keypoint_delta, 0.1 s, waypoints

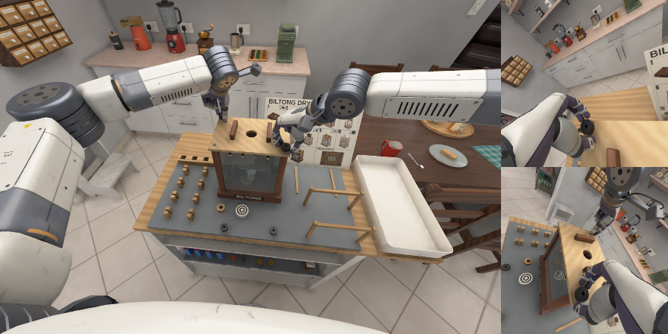R 105 380 404, 1 100 0, -70 1 72, 34, tips 15 22 124, 24 71 126, 6 71 125, -10 40 66, -21 39 59. L -98 379 562, 0 100 1, 41 0 -91, 33, tips 15 -22 124, 24 -71 125, 7 -71 125, -10 -41 66, -22 -40 59. Base. Head 6 50. Camera 692, 0 76 65, 100 0 0

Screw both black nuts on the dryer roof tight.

R501500500519499534478500469t500500500i500500500m500500500r500500500l500500500 L500501501530500522470501475t501500500i500500500m500500500r500500500l501500501 B500500500 E503499
